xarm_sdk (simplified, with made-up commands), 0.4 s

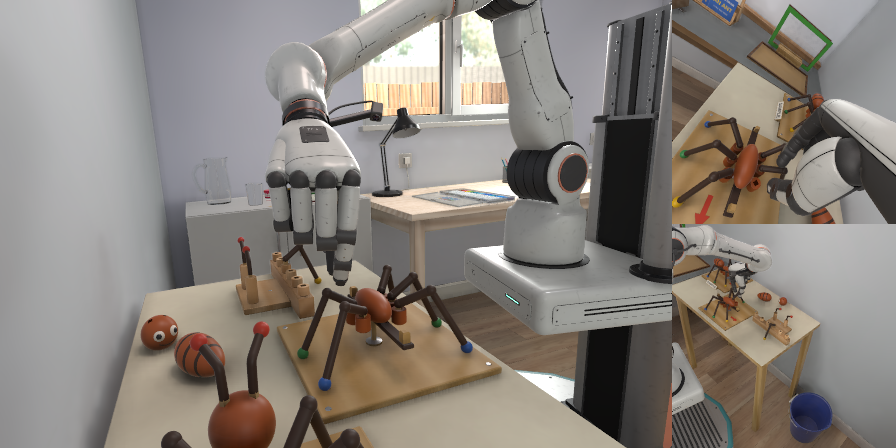R 525 268 831, 1 7 -100, -3 100 7, 8, tips 22 46 177, 22 87 178, 9 62 97, -14 57 88, -31 57 79. Base. Camera 582 763 992, -12 -97 -21, -99 13 -5
arm.set_servo_cartesian([524.5, 267.6, 831.1, 176.3, 0.7, -178.3])
arm.set_gripper_position(47)
arm.move_thumb(21.8, 45.5, 176.6)
arm.move_index(22.5, 86.9, 178.2)
arm.move_middle(9.4, 61.9, 97.0)
arm.move_ring(-13.8, 57.3, 87.8)
arm.move_little(-31.3, 56.6, 79.1)
base.move(0.0, 0.0, 0.0)

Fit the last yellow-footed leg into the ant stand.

arm.set_servo_cartesian([530.8, 243.9, 837.7, 176.6, 0.9, -195.6])
arm.set_gripper_position(42)
arm.move_thumb(21.5, 46.2, 176.8)
arm.move_index(21.5, 86.9, 178.2)
arm.move_middle(8.4, 61.3, 104.5)
arm.move_ring(-14.2, 57.2, 92.1)
arm.move_little(-29.5, 55.4, 85.0)
base.move(0.1, 0.0, 0.0)
